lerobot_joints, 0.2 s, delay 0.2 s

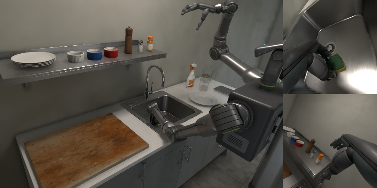R joints 96 32 99 55 -106 32, 625 -98 909, 45 40 -80, 71 38 59, 114, tips 18 -13 147, 25 124 148, 5 125 149, -15 125 145, -33 123 122. L joints 42 -7 57 22 -74 -46, 722 0 56, -5 8 -100, -50 86 9, 44, tips 18 -21 149, 25 -84 150, 4 -83 150, -15 -82 146, -33 -80 130. Torso joints 802. Camera -180 997 1016, 67 -60 -45, -64 -77 7
{"right_j1.pos": 96.1, "right_j2.pos": 32.2, "right_j3.pos": 98.6, "right_j4.pos": 55.0, "right_j5.pos": -105.7, "right_j6.pos": 31.8, "right_grip.pos": 100, "right_thumb_x.pos": 17.8, "right_thumb_y.pos": -12.7, "right_thumb_z.pos": 147.0, "right_index_x.pos": 25.1, "right_index_y.pos": 124.1, "right_index_z.pos": 148.4, "right_middle_x.pos": 4.7, "right_middle_y.pos": 124.7, "right_middle_z.pos": 149.1, "right_ring_x.pos": -14.9, "right_ring_y.pos": 125.1, "right_ring_z.pos": 144.7, "right_little_x.pos": -33.4, "right_little_y.pos": 123.0, "right_little_z.pos": 122.4, "left_j1.pos": 42.2, "left_j2.pos": -6.7, "left_j3.pos": 57.1, "left_j4.pos": 21.6, "left_j5.pos": -74.2, "left_j6.pos": -46.2, "left_grip.pos": 39, "left_thumb_x.pos": 18.3, "left_thumb_y.pos": -21.1, "left_thumb_z.pos": 148.7, "left_index_x.pos": 25.3, "left_index_y.pos": -83.6, "left_index_z.pos": 149.8, "left_middle_x.pos": 4.5, "left_middle_y.pos": -82.5, "left_middle_z.pos": 149.9, "left_ring_x.pos": -15.2, "left_ring_y.pos": -81.6, "left_ring_z.pos": 145.6, "left_little_x.pos": -33.0, "left_little_y.pos": -80.1, "left_little_z.pos": 130.1, "t1.pos": 801.6}

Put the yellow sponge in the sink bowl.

{"right_j1.pos": 96.1, "right_j2.pos": 32.2, "right_j3.pos": 98.6, "right_j4.pos": 55.1, "right_j5.pos": -105.7, "right_j6.pos": 31.9, "right_grip.pos": 100, "right_thumb_x.pos": 17.7, "right_thumb_y.pos": -12.6, "right_thumb_z.pos": 147.0, "right_index_x.pos": 25.1, "right_index_y.pos": 124.1, "right_index_z.pos": 148.4, "right_middle_x.pos": 4.7, "right_middle_y.pos": 124.6, "right_middle_z.pos": 149.1, "right_ring_x.pos": -14.9, "right_ring_y.pos": 125.1, "right_ring_z.pos": 144.7, "right_little_x.pos": -33.4, "right_little_y.pos": 122.9, "right_little_z.pos": 122.4, "left_j1.pos": 41.7, "left_j2.pos": -6.7, "left_j3.pos": 53.2, "left_j4.pos": 22.1, "left_j5.pos": -70.0, "left_j6.pos": -48.1, "left_grip.pos": 31, "left_thumb_x.pos": 18.0, "left_thumb_y.pos": -26.9, "left_thumb_z.pos": 147.4, "left_index_x.pos": 25.0, "left_index_y.pos": -86.4, "left_index_z.pos": 149.1, "left_middle_x.pos": 4.4, "left_middle_y.pos": -88.3, "left_middle_z.pos": 148.7, "left_ring_x.pos": -14.3, "left_ring_y.pos": -89.6, "left_ring_z.pos": 144.3, "left_little_x.pos": -32.7, "left_little_y.pos": -88.8, "left_little_z.pos": 130.1, "t1.pos": 801.6}
